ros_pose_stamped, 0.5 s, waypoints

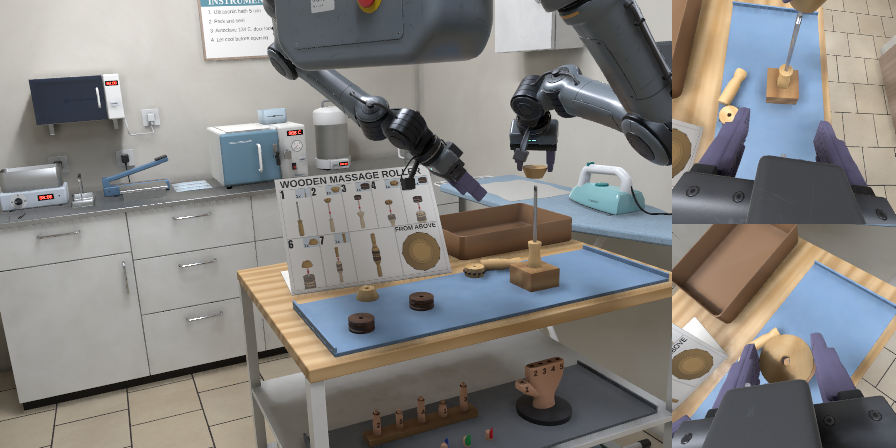R 526 31 298, 60 29 -74, 40 -92 -3, 54. L 391 110 253, 61 -36 -71, -51 -86 0, 69. Base. Camera -745 -661 536, 66 71 -25, 72 -69 -6
right_pose: {position: {x: 0.5265, y: 0.0308, z: 0.2977}, orientation: {x: -0.916, y: -0.183, z: -0.346, w: 0.087}}
right_gripper: {position: 0.0544}
left_pose: {position: {x: 0.3911, y: 0.1104, z: 0.2528}, orientation: {x: 0.891, y: -0.244, z: 0.370, w: 0.101}}
left_gripper: {position: 0.0685}
base: {forward: 0.0000, left: 0.0000, turn_left: 0.000}

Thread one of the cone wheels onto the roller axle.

right_pose: {position: {x: 0.5289, y: 0.0322, z: 0.2977}, orientation: {x: -0.914, y: -0.190, z: -0.351, w: 0.073}}
right_gripper: {position: 0.0490}
left_pose: {position: {x: 0.3912, y: 0.1104, z: 0.2529}, orientation: {x: 0.891, y: -0.244, z: 0.370, w: 0.101}}
base: {forward: -0.0001, left: 0.0000, turn_left: 0.000}
